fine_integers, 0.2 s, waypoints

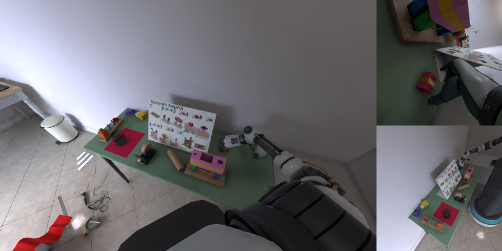R 403 -472 63, 48 -13 -87, 26 97 0, 60, tips 15 -4 125, 15 98 126, 6 44 74, -10 41 66, -22 39 60. Base. Head -25 46. Camera 63 -40 769, 63 -29 -72, -42 -91 0
40334,-47203,6297,3379,26021,-879,6025,1486,-430,12469,1495,9799,12573,608,4389,7375,-1003,4058,6569,-2157,3901,5956,0,0,0,-4351,8030

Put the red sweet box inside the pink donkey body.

40342,-47317,6231,3378,26017,-882,6034,1503,-490,12450,1495,9803,12572,609,4390,7385,-1007,4067,6527,-2130,3953,5903,-6,-3,-1,-4344,8033
